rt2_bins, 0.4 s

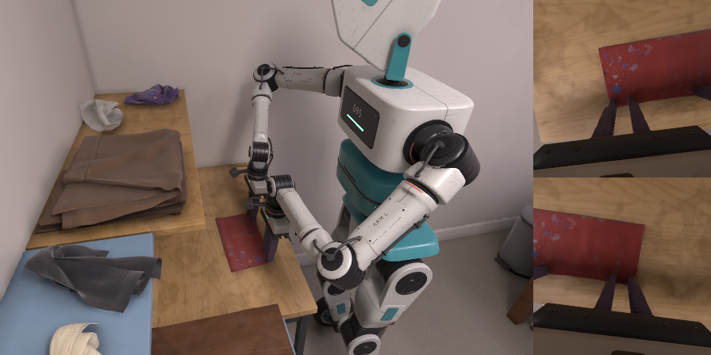R 388 -189 775, 10 1 -99, 10 -99 0, 26. L 367 4 775, 10 0 -99, 10 -99 1, 27. Base. Camera 546 756 1575, -18 -81 -55, -98 20 3

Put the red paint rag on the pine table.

0 128 132 128 136 128 128 231 128 123 128 120 127 128 231 128 128 128
